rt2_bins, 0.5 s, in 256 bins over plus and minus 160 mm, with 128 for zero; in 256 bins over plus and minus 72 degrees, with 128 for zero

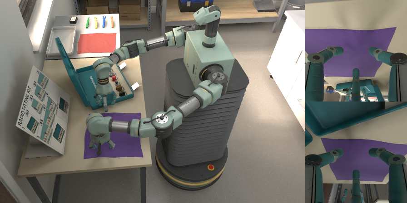R 590 38 80, 2 24 -97, -83 55 11, 64, tips 0 -40 146, 35 20 146, -34 20 147. L 626 286 76, -4 -25 -97, 93 35 -13, 64, tips 0 40 147, 35 -20 147, -34 -20 147. Base. Camera 562 1130 1259, -14 -67 -73, -98 20 2

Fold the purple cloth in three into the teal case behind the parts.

0 132 140 126 129 129 125 140 128 128 128 128 128 128 128 128 128 129 128 128 128 128 128 140 128 128 128 128 128 128 128 128 128 128 128 128
